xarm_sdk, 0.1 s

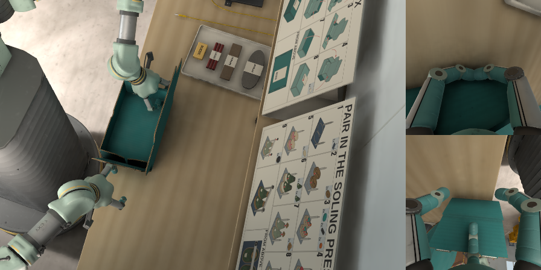R 472 -94 94, 8 41 -91, -91 41 10, 81, tips 0 -51 146, 41 24 146, -41 23 146. L 490 264 6, 41 13 -90, 70 59 40, 4, tips 0 7 133, 3 -1 134, -17 -9 128. Base. Camera 804 -390 1593, -8 34 -94, 94 33 4
right.set_servo_cartesian([472.2, -93.7, 94.0, 173.6, 24.1, -117.0])
right.set_gripper_position(484)
right.move_thumb(0.0, -50.9, 146.4)
right.move_index(41.1, 23.6, 146.5)
right.move_middle(-40.8, 23.4, 146.2)
left.set_servo_cartesian([490.1, 264.4, 5.6, 155.9, 8.6, 126.1])
left.set_gripper_position(24)
left.move_thumb(0.0, 7.4, 132.9)
left.move_index(2.9, -1.3, 133.6)
left.move_middle(-17.4, -8.9, 128.2)
base.move(0.0, 0.0, 0.0)

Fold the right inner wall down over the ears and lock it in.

right.set_servo_cartesian([470.3, -47.7, 98.9, 174.6, 24.1, -116.8])
right.set_gripper_position(532)
right.move_thumb(0.0, -52.6, 146.4)
right.move_index(45.5, 26.0, 147.2)
right.move_middle(-45.7, 26.2, 146.3)
left.set_servo_cartesian([488.6, 268.1, -4.9, 155.4, 8.5, 126.5])
left.set_gripper_position(45)
left.move_thumb(0.0, -8.6, 119.9)
left.move_index(-20.1, 11.5, 110.7)
left.move_middle(-3.1, -1.6, 119.8)
base.move(0.0, -0.1, 0.0)
